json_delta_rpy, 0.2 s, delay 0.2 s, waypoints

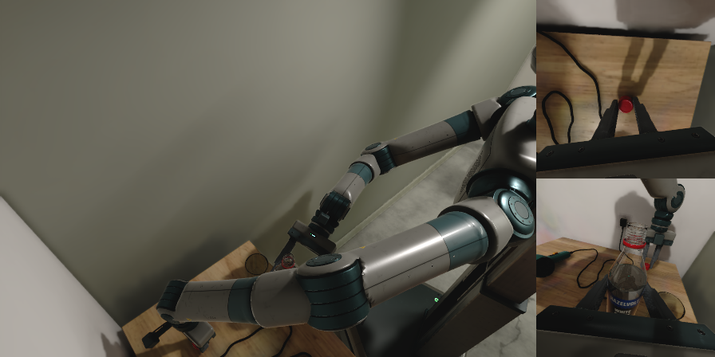R 430 503 1072, 8 92 -40, 100 -9 0, 70. L 552 725 981, 0 0 -100, 100 -9 0, 33. Camera 243 859 1917, 38 -57 -73, -83 -56 0

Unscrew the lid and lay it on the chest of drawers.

{"right": {"position": {"x": -0.3, "y": 0.2, "z": 0.8}, "rotation": {"roll": 0.2, "pitch": 0.0, "yaw": -0.1}, "grip": 0.54}, "left": {"position": {"x": 1.7, "y": -0.4, "z": -16.0}, "rotation": {"roll": 0.0, "pitch": -0.2, "yaw": -0.1}, "grip": 0.22}}
